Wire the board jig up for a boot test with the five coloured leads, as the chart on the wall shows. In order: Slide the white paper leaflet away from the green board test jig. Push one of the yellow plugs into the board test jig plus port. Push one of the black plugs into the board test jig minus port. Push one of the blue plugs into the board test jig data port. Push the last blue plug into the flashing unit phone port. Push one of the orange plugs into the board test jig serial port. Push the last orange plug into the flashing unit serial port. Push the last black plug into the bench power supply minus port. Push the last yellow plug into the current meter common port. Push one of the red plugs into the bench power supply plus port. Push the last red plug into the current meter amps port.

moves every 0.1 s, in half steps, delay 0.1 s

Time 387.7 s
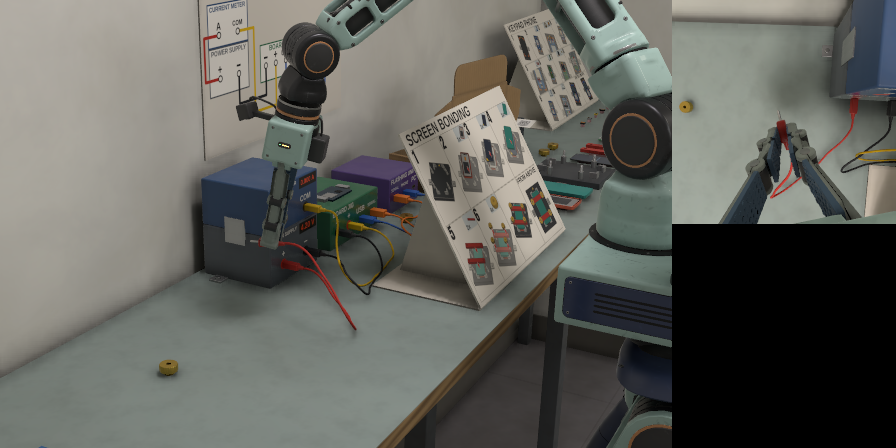C520 R479633609479598505526500597011e569517619

R543500591502532499500e535488508
R533510584502526499500
R522514569502518499500
R510514548
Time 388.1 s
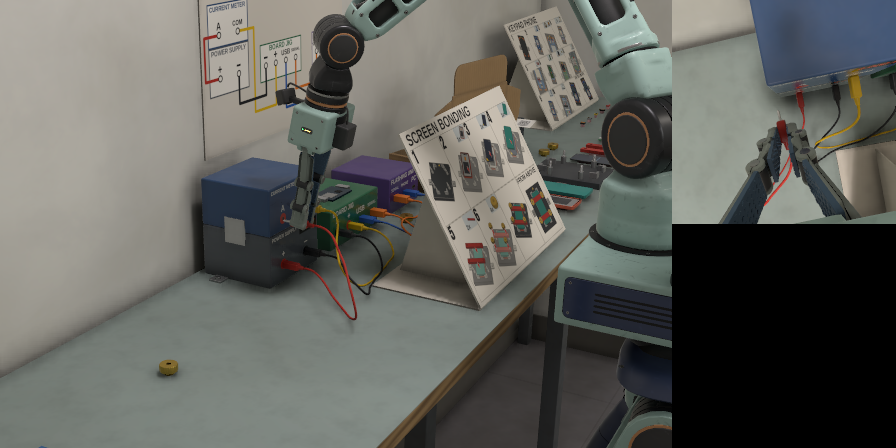C520 R488634628481598510547500588011e574516622

R503512526500502500500
R500506510
hold
hold
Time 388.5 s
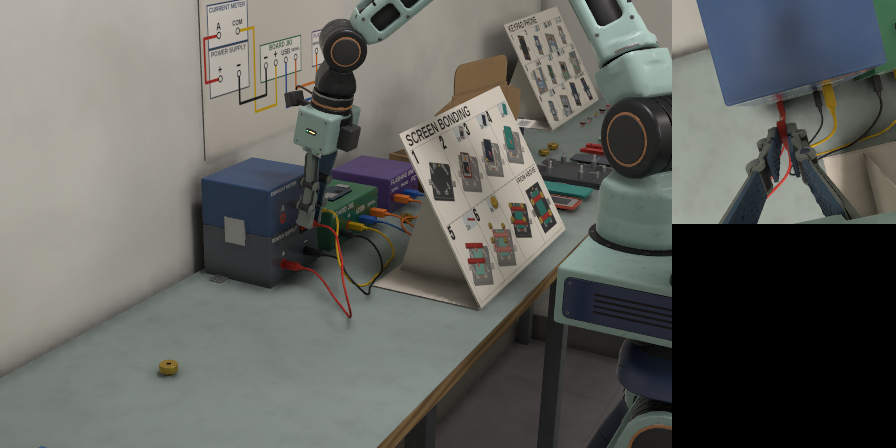C520 R489636633481598510549500587011e574517623

hold
R494500502
R488500504
R487500506
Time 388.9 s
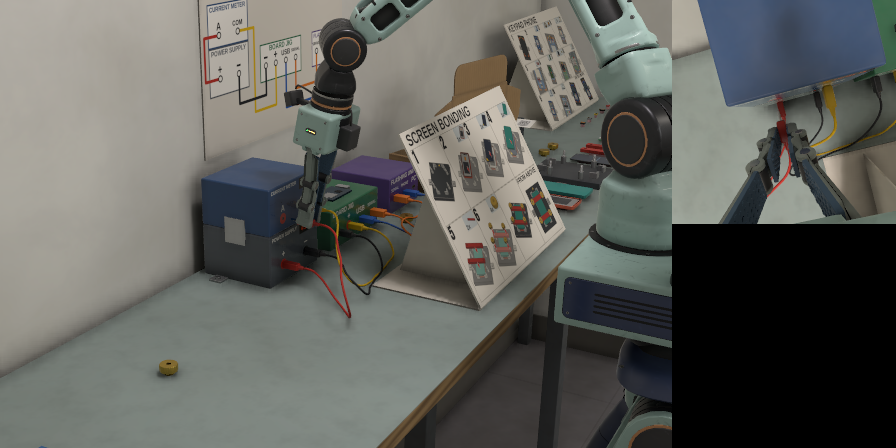C520 R488636634481598510549500587011e573518624

R491500505
R491498505501502502500
R489500506
R485500510500500500500
